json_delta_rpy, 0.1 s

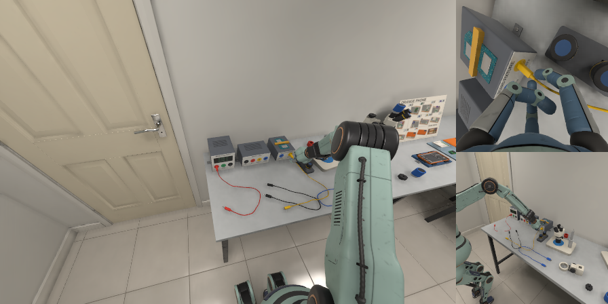R 595 -347 813, 58 0 -82, -82 1 -58, 20, tips 0 27 98, 12 7 147, -12 7 147. Base. Camera 54 192 1498, 70 -16 -70, -22 -98 0

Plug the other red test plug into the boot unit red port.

{"arm": {"position": {"x": -0.6, "y": -0.4, "z": 1.0}, "grip": 0.15, "thumb": {"thumb_x": 0.0, "thumb_y": 1.2, "thumb_z": 1.2}}}
